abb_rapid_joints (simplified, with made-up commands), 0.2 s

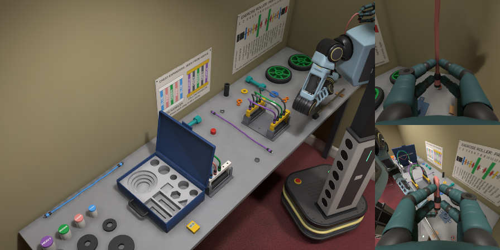R joints 16 38 19 135 110 -93 66, 348 -155 513, 16 90 -41, 98 -17 0, 2, tips 19 -8 132, 19 10 131, -19 12 131, -19 -12 131. L joints -13 25 -55 106 43 19 52, 340 -76 210, 69 -72 5, -72 -69 1, 2, tips 19 9 132, 19 -10 132, -19 -12 131, -19 12 130. Torso joints 817. Base. Camera -1104 1297 1447, 69 -23 -68, -32 -95 0
T_ROB_R: MoveAbsJ [15.8,38.0,18.8,135.1,110.2,-92.8,66.4], v10, fine, tool0;
T_ROB_R: g_MoveTo 1.8;
T_ROB_R: Set_thumb [18.6,-7.9,131.5];
T_ROB_R: Set_index [18.6,10.1,131.4];
T_ROB_R: Set_middle [-18.6,11.7,130.7];
T_ROB_R: Set_ring [-18.6,-12.1,130.5];
T_ROB_L: MoveAbsJ [-12.7,24.7,-54.8,105.6,42.6,18.6,52.2], v10, fine, tool0;
T_ROB_L: g_MoveTo 2.3;
T_ROB_L: Set_thumb [18.7,8.9,132.0];
T_ROB_L: Set_index [18.6,-9.6,131.6];
T_ROB_L: Set_middle [-18.6,-12.1,130.6];
T_ROB_L: Set_ring [-18.6,12.1,130.4];
Set_torso [817.0];
Set_base [0.0,0.0,0.0];

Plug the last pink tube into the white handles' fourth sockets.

T_ROB_R: MoveAbsJ [14.4,36.9,18.5,135.3,108.9,-92.1,64.7], v30, fine, tool0;
T_ROB_R: g_MoveTo 0.0;
T_ROB_R: Set_thumb [18.5,20.5,113.0];
T_ROB_R: Set_index [18.6,-29.1,102.1];
T_ROB_R: Set_middle [-18.6,-25.8,103.9];
T_ROB_R: Set_ring [-18.6,24.6,104.8];
T_ROB_L: MoveAbsJ [-11.8,27.6,-56.4,106.3,42.5,21.1,54.8], v60, fine, tool0;
T_ROB_L: g_MoveTo 0.0;
T_ROB_L: Set_thumb [18.7,-19.7,113.3];
T_ROB_L: Set_index [18.6,29.6,102.1];
T_ROB_L: Set_middle [-18.6,24.9,104.8];
T_ROB_L: Set_ring [-18.6,-24.0,104.6];
Set_base [0.1,0.2,0.0];
